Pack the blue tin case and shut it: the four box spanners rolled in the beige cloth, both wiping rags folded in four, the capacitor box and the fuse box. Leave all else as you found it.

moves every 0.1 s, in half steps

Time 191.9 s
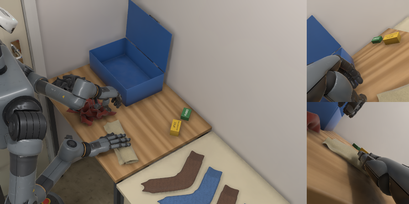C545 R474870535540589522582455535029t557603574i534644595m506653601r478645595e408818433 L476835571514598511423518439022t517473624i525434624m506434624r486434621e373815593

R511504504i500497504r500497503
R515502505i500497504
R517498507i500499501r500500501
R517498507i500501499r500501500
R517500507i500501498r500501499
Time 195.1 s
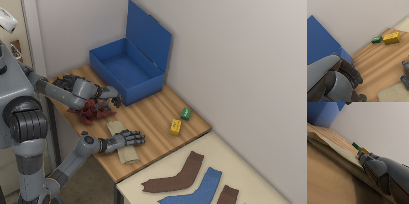C545 R489871542539590522582456535028t558603574i533643596m506653601r478644597e417822442 L476835571514598511423518439022t517473624i525434624m506434624r486434621e373815593

R496500499
R494500497
R491500496
R489500496
R487500494
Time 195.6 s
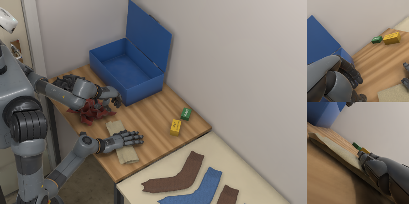C545 R487871541539590522582456535028t558603574i533643596m506653601r478644597e415822441 L476835571514598511423518439022t517473624i525434624m506434624r486434621e373815593

R487500494
R487502494
R489502494
R491500496
R492498497
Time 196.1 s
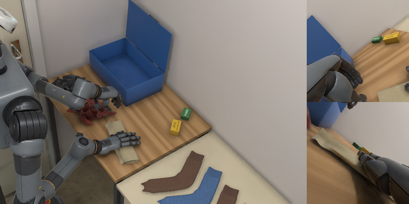C545 R484872540539590522582456535028t558603574i533643596m506653601r478644597e413821439 L476835571514598511423518439022t517473624i525434624m506434624r486434621e373815593

hold
R498500500
Re507500497
hold
hold
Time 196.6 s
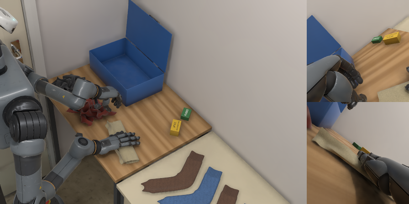C545 R484871539539590522583456535028t558603574i533643596m506653601r478644597e414821439 L476835571514598511423518439022t517473624i525434624m506434624r486434621e373815593

R496500499
R492498497
R487498494
R483498493
R483498493
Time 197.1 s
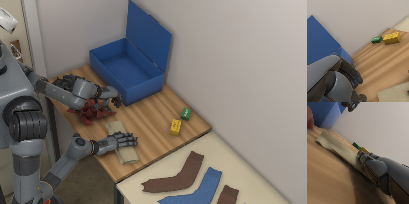C545 R481871538539590522583456535028t558603574i533643596m506653601r478644597e412820437 L476835571514598511423518439022t517473624i525434624m506434624r486434621e373815593

R483496493
R483498493
R483500491
R483500491
R483500491
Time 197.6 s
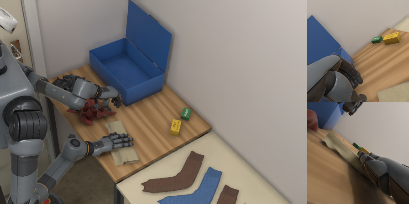C545 R476871536539590522582456535028t558603574i533643596m506653601r478644597e409819435 L476835571514598511423518439022t517473624i525434624m506434624r486434621e373815593

R483500493
R483500493
R487500494
R491500496
R494500499
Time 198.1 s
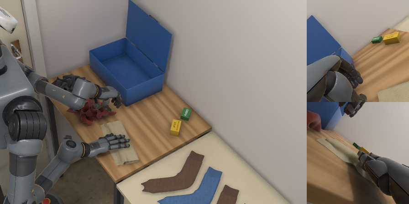C545 R472871534539590522582456535028t558603574i533643596m506653601r478644597e407818433 L476835571514598511423518439022t517473624i525434624m506434624r486434621e373815593

hold
hold
R500502500
R500506500
R500506500
R500506500
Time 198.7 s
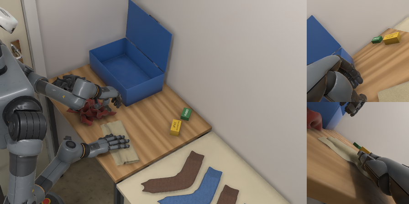C545 R472871534539589522582456535028t558603574i533643596m506653601r478644596e407818433 L476835571514598511423518439022t517473624i525434624m506434624r486434621e373815593

hold
hold
R500502500r500499502
hold
hold
R504502501r500498503
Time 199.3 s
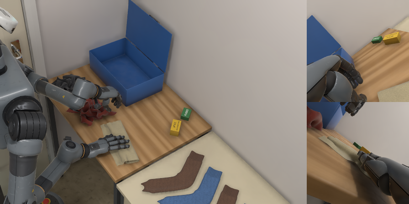C545 R472872534539589522582455535029t558603574i533643596m506653601r478645596e407818433 L476835571514598511423518439022t517473624i525434624m506434624r486434621e373815593

R508502503
R511502506
R513502506i500500501r500499501
R515502507r500498502
R517502507r500499500
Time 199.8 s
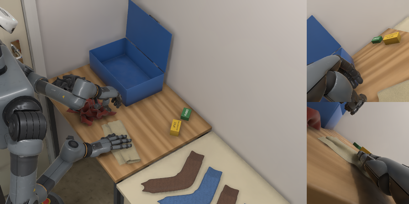C545 R475872536540589522582455535029t558603574i533643596m506653601r478645597e409819434 L476835571514598511423518439022t517473624i525434624m506434624r486434621e373815593

R517502507
R517504505i500501499r500498501
R515504505r500498502
R511504504r500500498
R506504503i500501499r500496503
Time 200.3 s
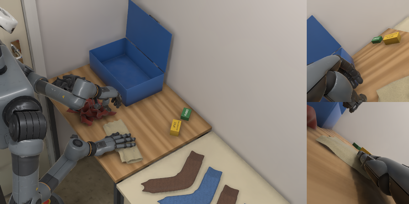C545 R479872537540589522582455535029t558603574i533644595m506653601r478644598e411820436 L476835571514598511423518439022t517473624i525434624m506434624r486434621e373815593

Rr500498500
Rr500499498
R500504500r500501496
Rr500500497
Rr500501499
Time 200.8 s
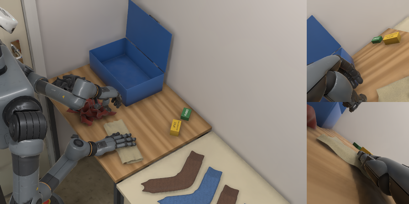C545 R480872538539589522582455535029t558603574i534644595m506653601r478644595e411820437 L476835571514598511423518439022t517473624i525434624m506434624r486434621e373815593

R496502497r500501500
R492502497r500502500
R489502494r500500502
R483502493
R481502491
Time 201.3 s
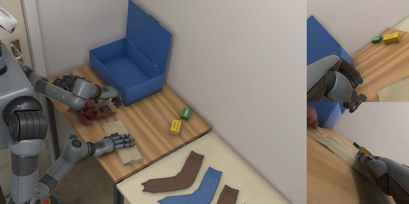C545 R477872536539589522583455535029t558603574i534644595m506653601r478645596e409819435 L476835571514598511423518439022t517473624i525434624m506434624r486434621e373815593

R481502491
R483502491r500499501
R483500493r500499502
R485500493m500499501r500498502
R489500494
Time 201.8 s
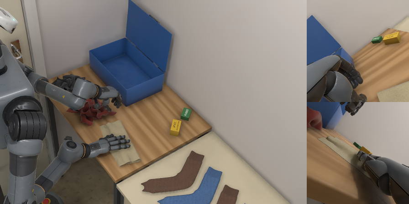C545 R473872534539589522582456535029t558603574i534644595m506653601r478646595e407818433 L476835571514598511423518439022t517473624i525434624m506434624r486434621e373815593

Rr500497503
R498500500
hold
hold
R500490500
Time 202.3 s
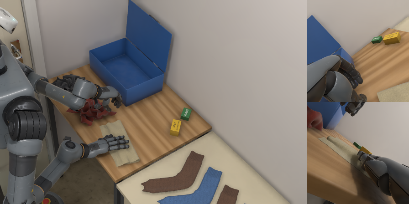C545 R472872534539589522582455535029t558603574i534644595m506653602r478645596e406817433 L476835571514598511423518439022t517473624i525434624m506434624r486434621e373815593

R500478500e501496494
R502466498
R504458499500500502500r500501499
R512456492495500505500
R517458487490500508500
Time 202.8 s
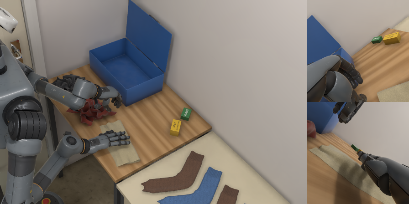C545 R473864533538590521583457535029t558603574i534644595m506653602r478643598e405816431 L476835571514598511423518439022t517473624i525434624m506434624r486434621e373815593

R521460485490500510500
R523462486490500510500
R519468487492500509500
R512476492495500507500
R505486495
